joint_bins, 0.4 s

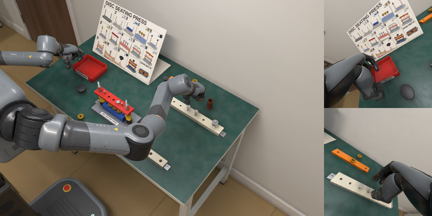R joints 52 56 -67 78 47 -44 52, 716 -297 135, 1 1 -100, 100 -6 1, 28, tips 17 24 123, 26 69 125, 6 69 125, -13 40 67. L joints 2 58 -33 128 13 -74 69, 490 259 144, 0 0 -100, -97 -26 0, 19, tips 17 -22 108, 26 -70 109, 6 -44 75, -13 -40 67. Torso joints 728. Base. Camera -29 -815 1222, 45 42 -79, 69 -73 0

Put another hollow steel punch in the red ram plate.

131 106 116 83 139 152 112 76 128 128 128 128 128 128 128 128 128 128 128 128 128 128 128 128 128 128 128 50 128 128 128 128 128 128 128 128 128 128 128 128 129 128 128 128
